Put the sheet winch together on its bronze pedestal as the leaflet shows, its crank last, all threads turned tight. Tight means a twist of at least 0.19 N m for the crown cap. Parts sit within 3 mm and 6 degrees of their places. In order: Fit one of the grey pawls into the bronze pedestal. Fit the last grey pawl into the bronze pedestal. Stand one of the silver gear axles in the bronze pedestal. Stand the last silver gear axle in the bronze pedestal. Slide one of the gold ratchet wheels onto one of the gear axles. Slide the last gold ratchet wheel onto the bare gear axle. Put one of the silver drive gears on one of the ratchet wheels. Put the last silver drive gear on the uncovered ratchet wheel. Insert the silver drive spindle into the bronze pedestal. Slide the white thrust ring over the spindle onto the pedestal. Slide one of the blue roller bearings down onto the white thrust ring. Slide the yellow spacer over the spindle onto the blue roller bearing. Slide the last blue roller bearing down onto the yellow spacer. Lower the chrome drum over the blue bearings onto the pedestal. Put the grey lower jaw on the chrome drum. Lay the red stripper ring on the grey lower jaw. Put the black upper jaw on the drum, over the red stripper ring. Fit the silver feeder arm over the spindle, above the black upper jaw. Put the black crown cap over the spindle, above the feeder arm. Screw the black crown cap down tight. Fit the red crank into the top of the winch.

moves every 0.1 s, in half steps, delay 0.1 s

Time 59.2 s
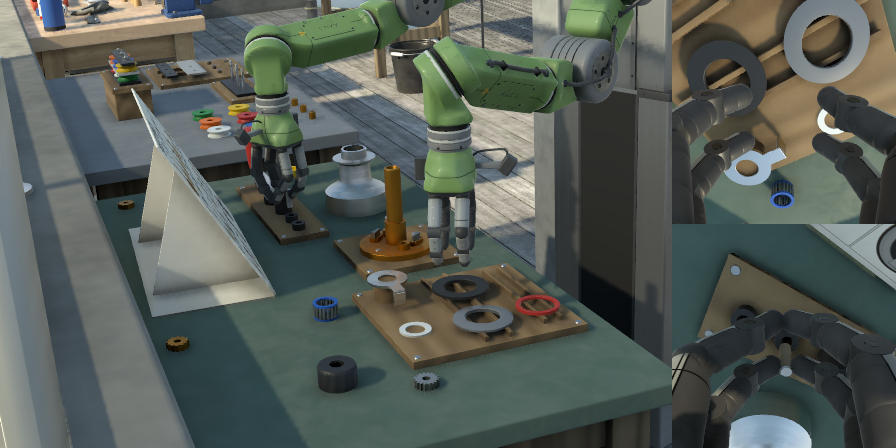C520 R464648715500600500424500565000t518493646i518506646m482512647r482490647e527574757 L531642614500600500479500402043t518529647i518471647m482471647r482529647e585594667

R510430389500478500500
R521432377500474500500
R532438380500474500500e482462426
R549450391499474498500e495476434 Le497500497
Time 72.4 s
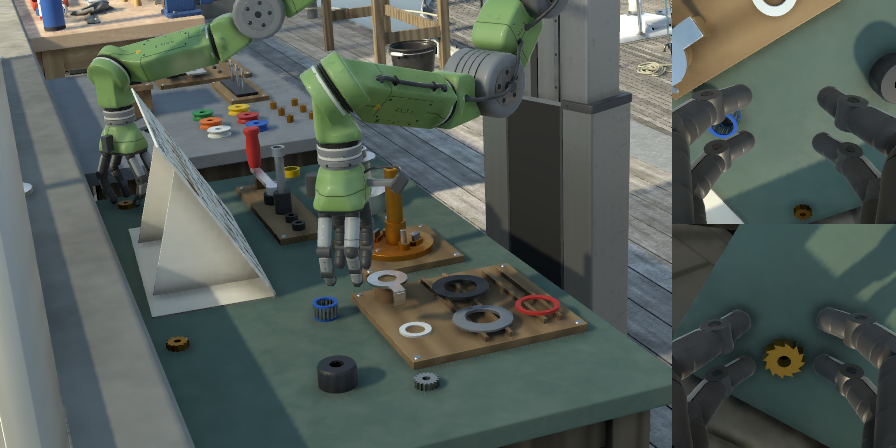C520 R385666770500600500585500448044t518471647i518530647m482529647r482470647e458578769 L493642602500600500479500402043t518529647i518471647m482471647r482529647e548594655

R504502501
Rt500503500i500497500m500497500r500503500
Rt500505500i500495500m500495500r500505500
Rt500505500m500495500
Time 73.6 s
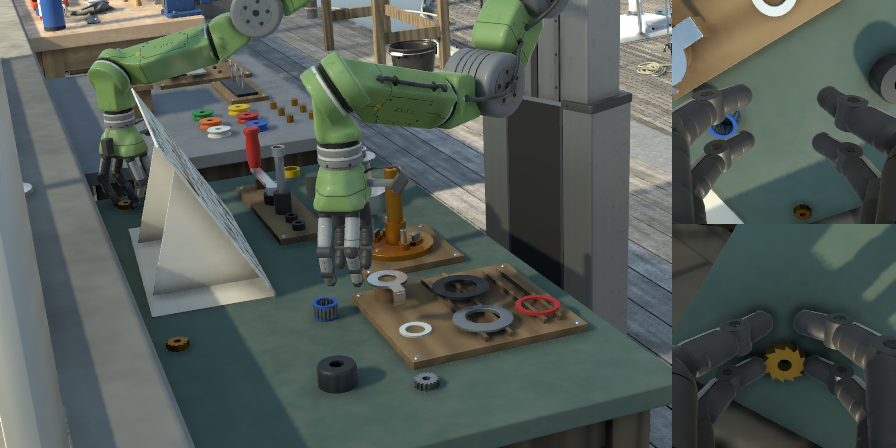C520 R385667770500600500585500448009t518487644i518512643m482521646r482479646e458578769 L493642602500600500479500402043t518529647i518471647m482471647r482529647e548594655

Rt500492503r500500501
Rr500501501
R506500500
R506494500
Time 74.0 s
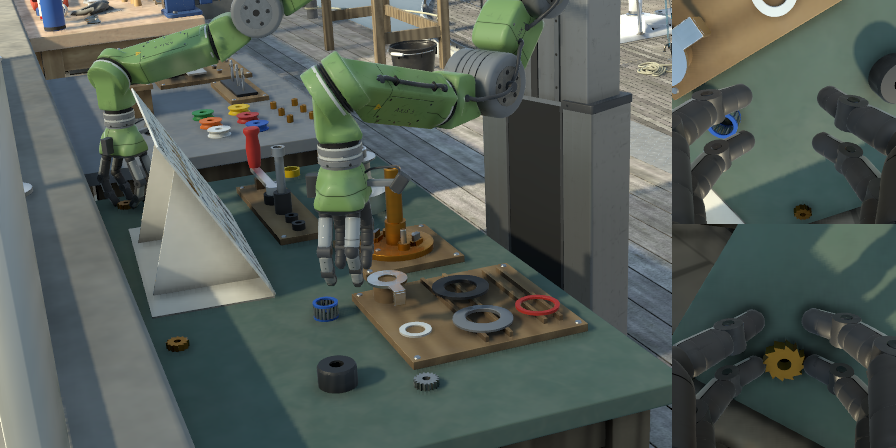C520 R385666770500600500585500448025t518480646i518521646m482522647r482477647e458578769 L493642602500600500479500402043t518529647i518471647m482471647r482529647e548594655

R510484497
R518464492r500503500
R534444487m500497499
R554424478500502500500r500504499
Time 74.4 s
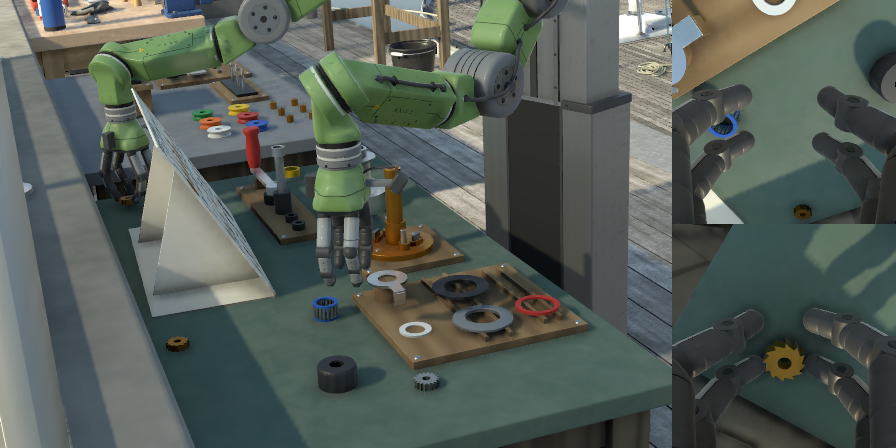C520 R388660769500600500585500448026t518479647i518521646m482523647r482477648e465583768 L493642602500600500479500402043t518529647i518471647m482471647r482529647e548594655

R570412469
R584404460m500496499r500504498
R592400453501502497500
R595400450r500504498
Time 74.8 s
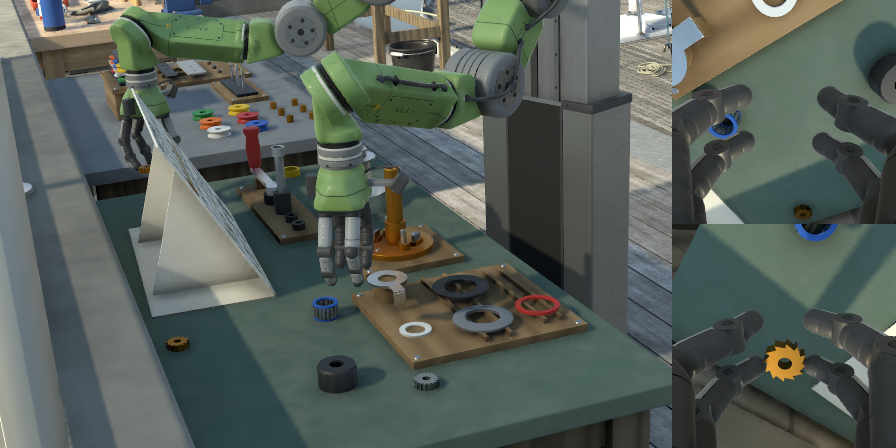C520 R404641761499600500585501447026t518479647i518521646m482522647r482478647e481588765 L493642602500600500479500402043t518529647i518471647m482471647r482529647e548594655

R592402447499502498500
R591410445499502498500m500495499
R588422442499502496500r500504499e560456489 Le497498497
R585442438499502496500r500505499e560448491 Le497500499
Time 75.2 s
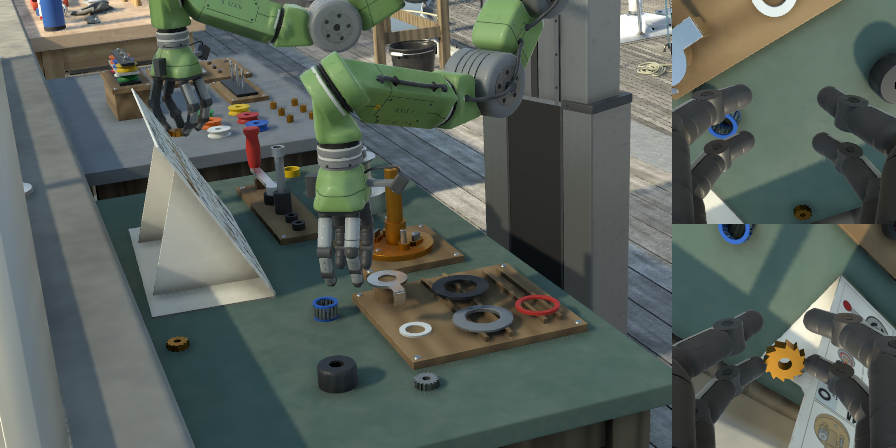C520 R422623750499600500584501445026t518479647i518521646m482522647r482478647e496584763 L493643602500600500479500402043t518529647i518471647m482471647r482529647e548594655

R584458435499502496500m500495499e559454493 Le498500501
R580480430499502498500e551478494
R577498426499502498500m500494498
R574520425499502498500
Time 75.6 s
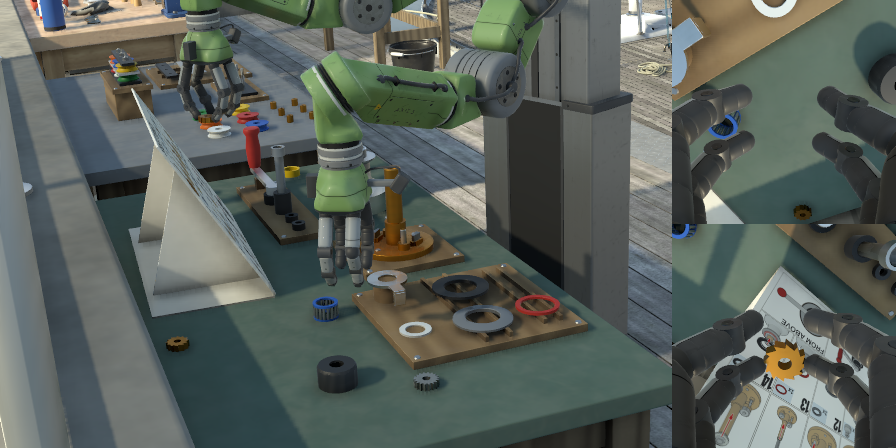C520 R438618735499600501583501444026t518479647i518521646m482522647r482478647e507579761 L494642602500600500479500402043t518529647i518471647m482471647r482529647e548594655

R569536423499502498500
R566556419499502498500e524530496
R563572416499502498500m500494498r500506498e519536494 Le500500500
R563584416497502499500
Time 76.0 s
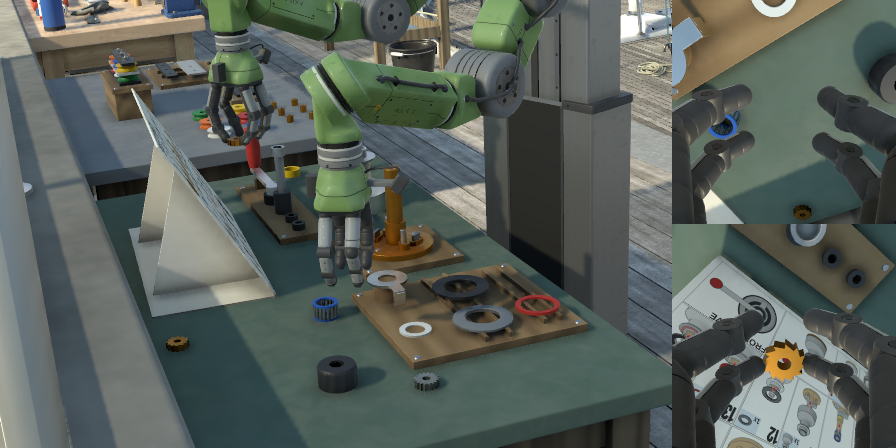C520 R452629718500600501582501443026t518479647i518521646m482522647r482478647e513585760 L493642602500600500479500402043t518529647i518471647m482471647r482529647e548594655

R557588418497502499500
R548578429497502499500r500507498
R540562443
R527542462m500493498
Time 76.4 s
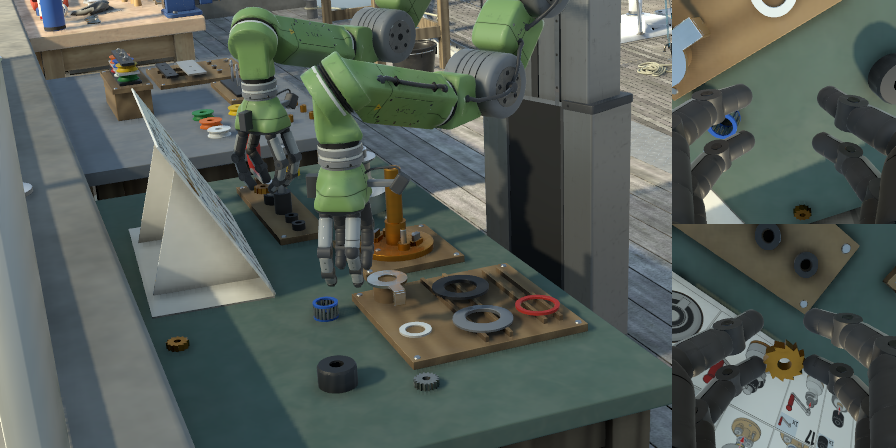C520 R462645703500600501581501442026t518479647i518521646m482522647r482478647e514594758 L493643602500600500479500402043t518529647i518471647m482471647r482529647e548594655

R518526477
R508510491
R503502497
R500498500r500508498
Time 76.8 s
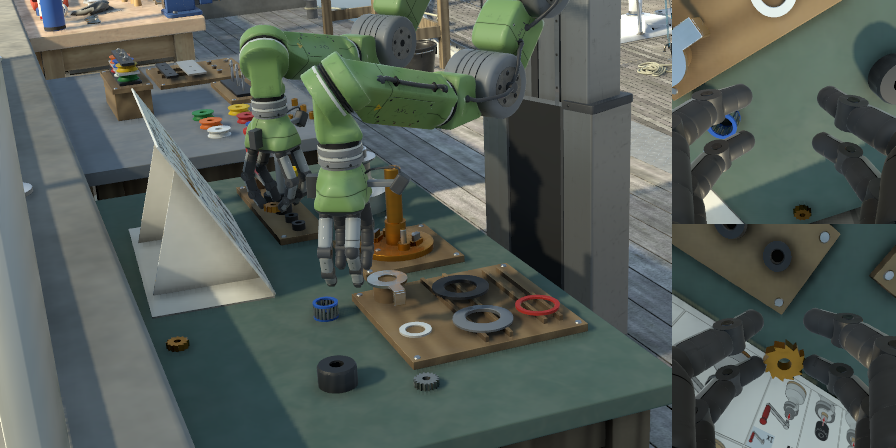C520 R464649700500600500581500442026t518479647i518521646m482522647r482478647e514595757 L494642602500600500479500402043t518529647i518471647m482471647r482529647e548594655

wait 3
Rm500492498
R499498504
hold
Rr500508498
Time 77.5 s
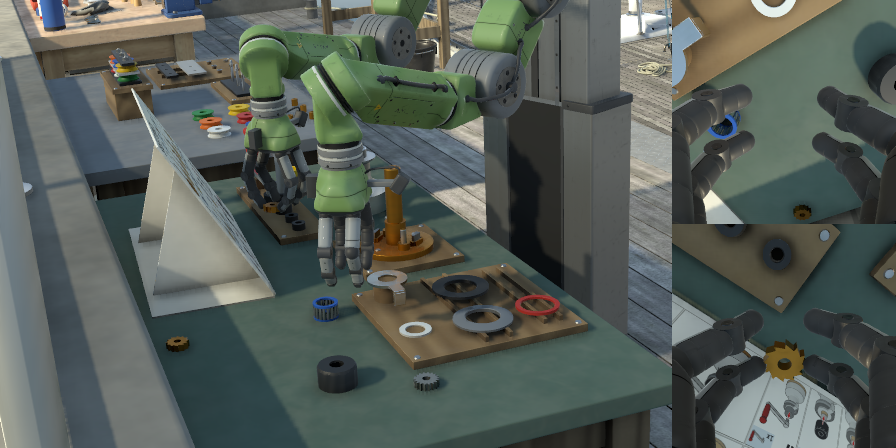C520 R463649700500600500581500442026t518479647i518521646m482522647r482478647e514595757 L494642602500600500479500402043t518529647i518471647m482471647r482529647e548594655

hold
Rr500509498
B496501500
B484505500
Rm500491498r500509498 B469510500
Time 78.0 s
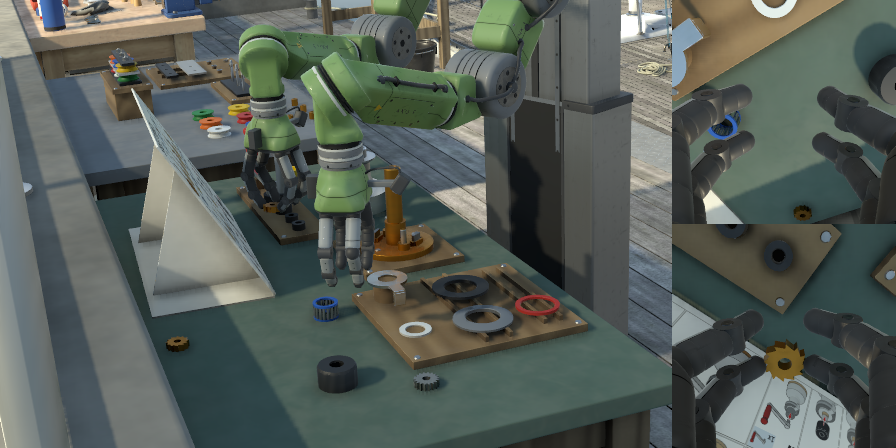C520 R465649700501600500581499442026t518479647i518521646m482522647r482479647e516595758 L495643602500600500479501402043t518529647i518471647m482471647r482529647e550594656

B456514500
B450516500
B450516500
B458514500
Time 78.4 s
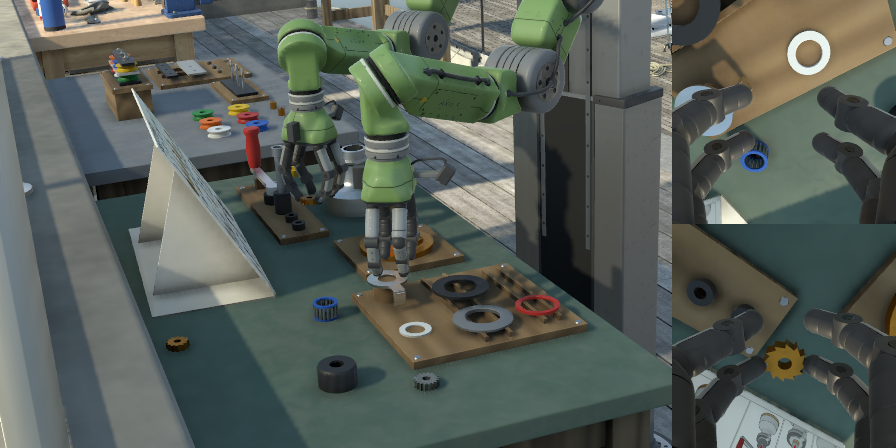C520 R486648709500600500581500442026t518479647i518521646m482522647r482479647e536595766 L516642610499600500479500402043t518529647i518471647m482471647r482529647e570594663

B471510500
Rm500490497 B488504500
Rr500509497
hold
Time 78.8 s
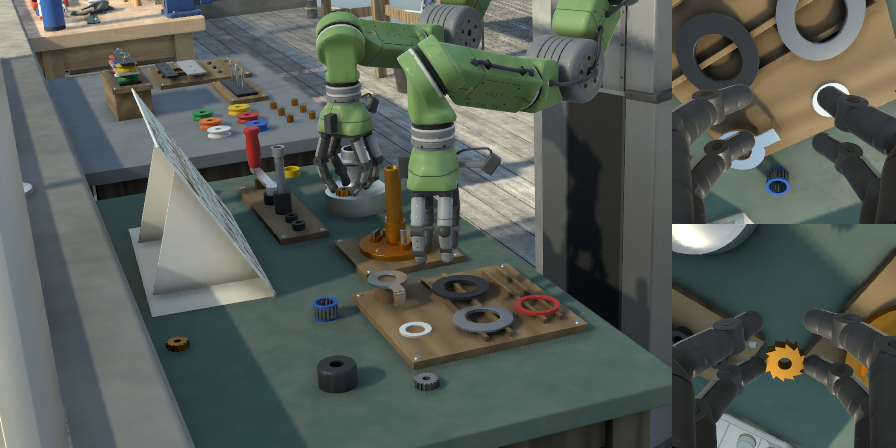C520 R493648711500600500581500442026t518479647i518521646m482522647r482479647e543595767 L523642612499600500479500402043t518529647i518471647m482471647r482529647e577593665

hold
hold
hold
hold
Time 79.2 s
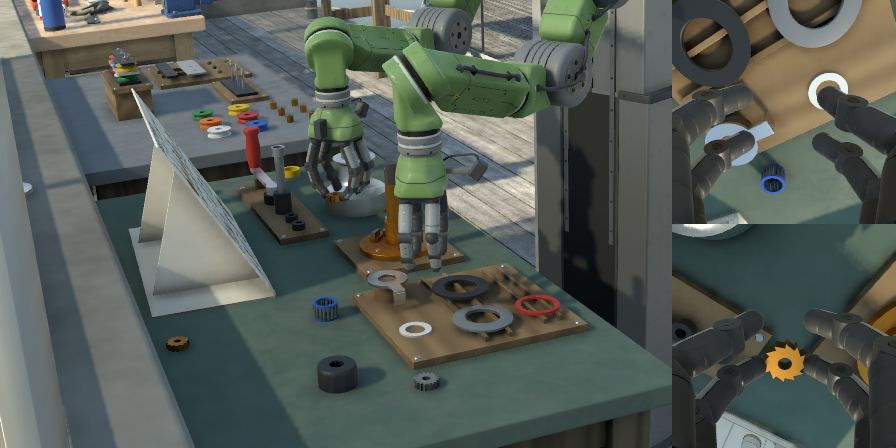C520 R492649710501600500581500442026t518479647i518521646m482522647r482479647e543595768 L522643612500600500479500402043t518529647i518471647m482471647r482529647e577594665

Rm500490496
hold
Rm500490496
Rm500490497r500510496
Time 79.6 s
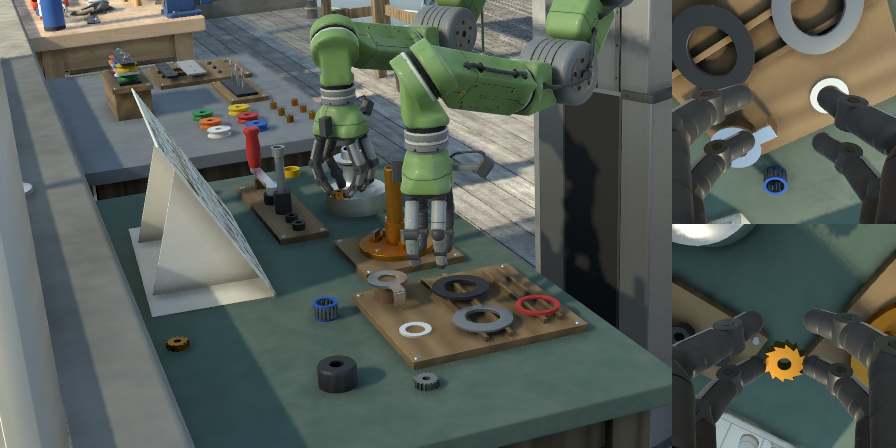C520 R492649710500600500581500442026t518479647i518521646m482521646r482478647e543595768 L522643612500600500479500402043t518529647i518471647m482471647r482529647e577594665

hold
hold
hold
hold
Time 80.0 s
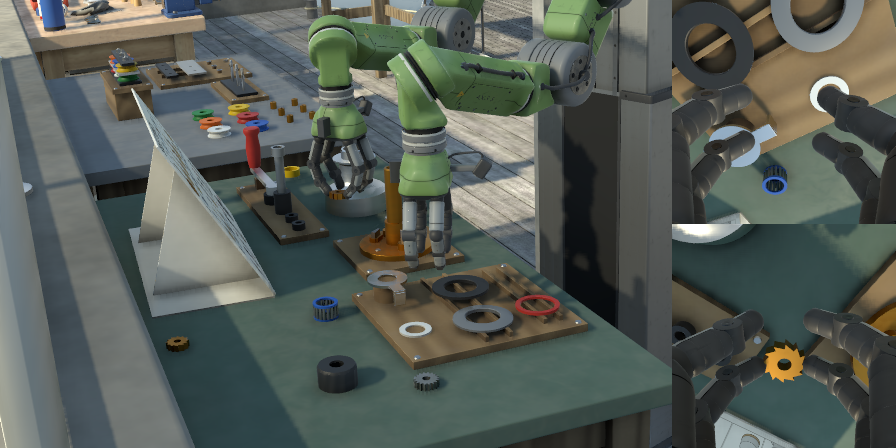C520 R492649711500600500581500442026t518479647i518521646m482521646r482478646e543595768 L522642612500600500479500402043t518529647i518471647m482471647r482529647e577594665

hold
R508500493500492500500
R520500483500482500500r500511497
R539498464500466500500
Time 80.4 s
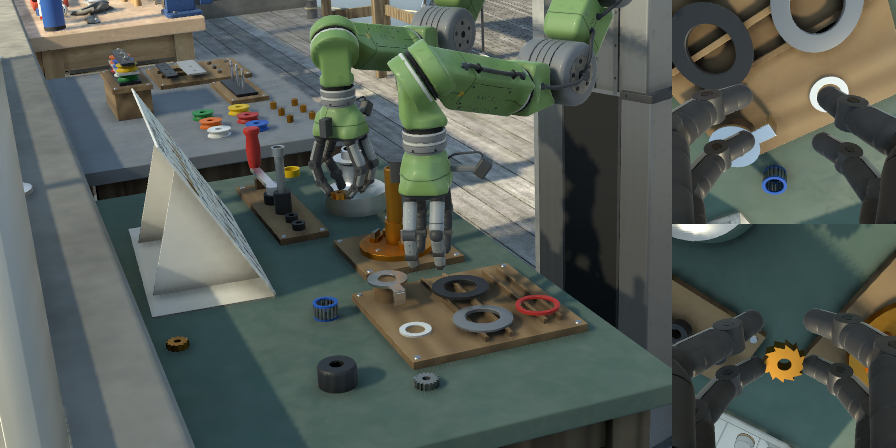C520 R494649709500600500585500447026t518479647i518521646m482521646r482478646e543595767 L522643612500600500479500402043t518529647i518471647m482471647r482529647e577594665

R555498448498452501500
R562498440498444501500
R560500440500444500500m500489498
R548502453500458500500
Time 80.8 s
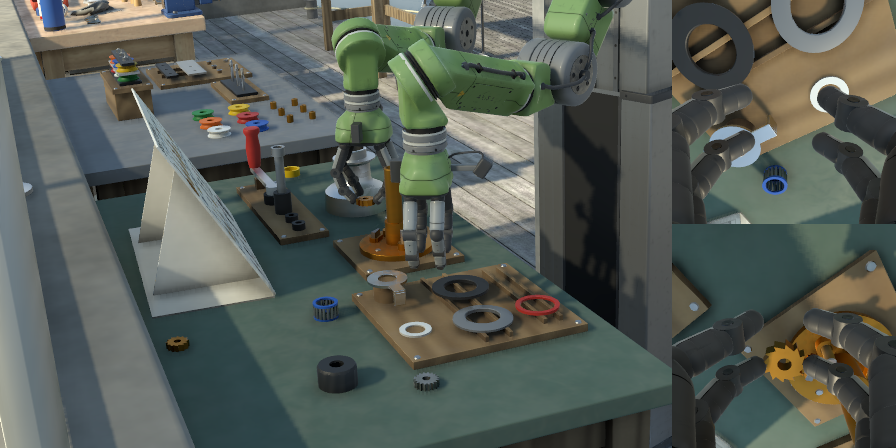C520 R505649697500600501598500481026t518479647i518521646m482522647r482479646e543594763 L522642612500600500479500402043t518529647i518471647m482471647r482529647e577594665

R531508471497474499500
R515510489497486499500
R504506501
R501502504m500489496
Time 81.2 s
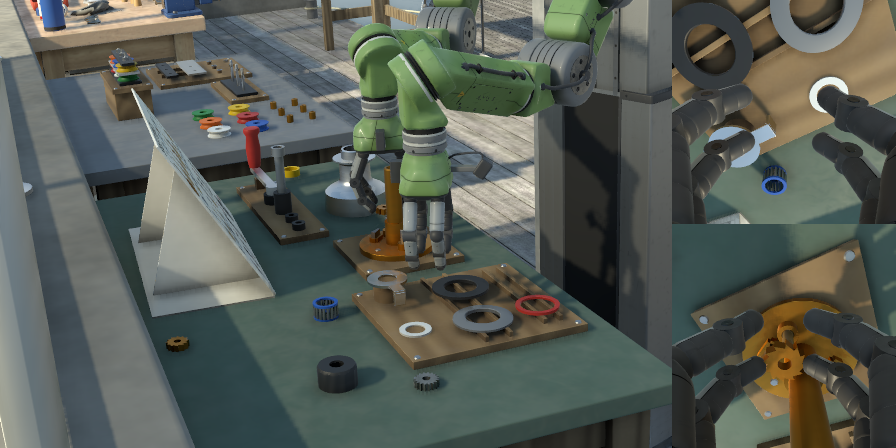C520 R509651692500600500600500495026t518479647i518521646m482521647r482479646e544594762 L522643612500600500479500402043t518529647i518471647m482471647r482529647e577594665

hold
hold
Rm500489496r500511497
R503502503
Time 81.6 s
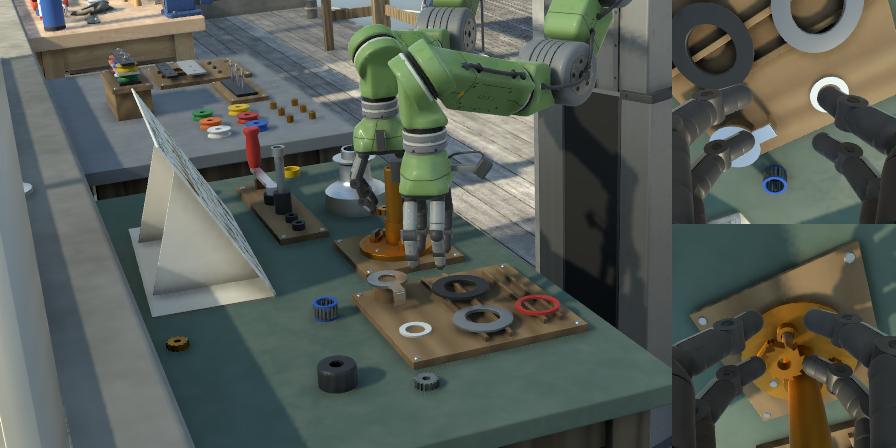C520 R509651692500600500600500494026t518479647i518521646m482521647r482478646e544595762 L522643612500600500479500402043t518529647i518471647m482471647r482529647e577594665

R504504505r500512497
R504506505
R503504501r500512497
R503508501
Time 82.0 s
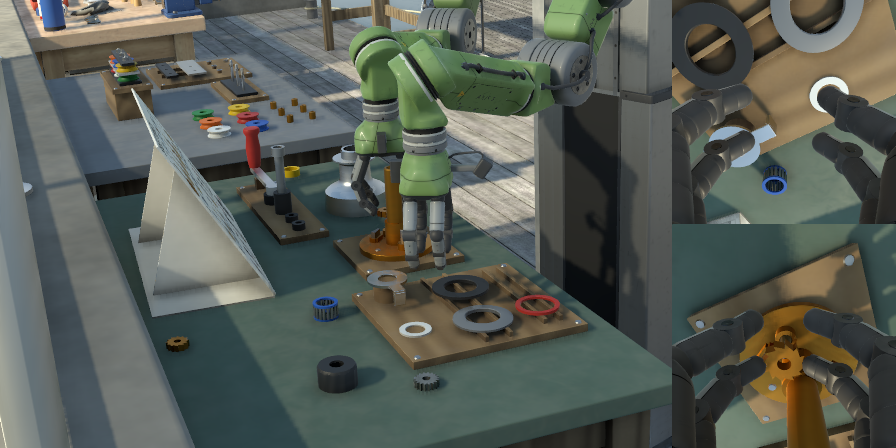C520 R510652693500600500600500494026t518479647i518521646m482521647r482478647e544595762 L522642612500600500479500402043t518529647i518471647m482471647r482529647e577594665

R501512502r500512497
R501520502
R501524502
R501522502
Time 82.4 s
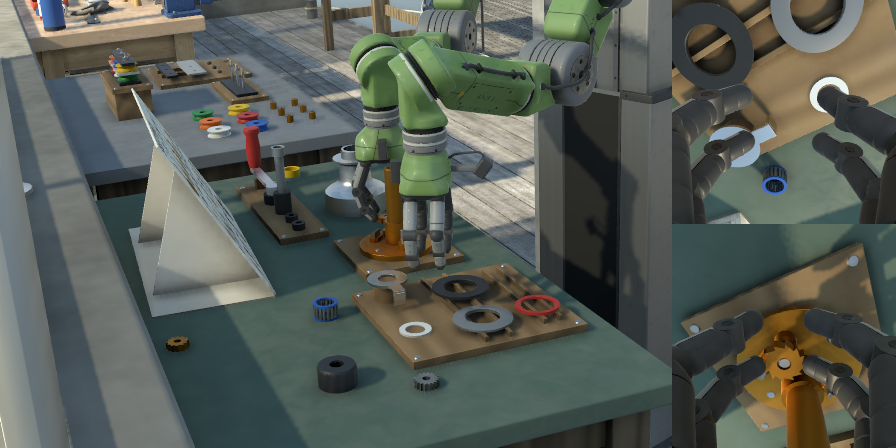C520 R510656693500600500600500494026t518479647i518521646m482521647r482478647e544596762 L522643612500600500479500402043t518529647i518471647m482471647r482529647e577594665

R501514502r500513496
R501506502
hold
hold
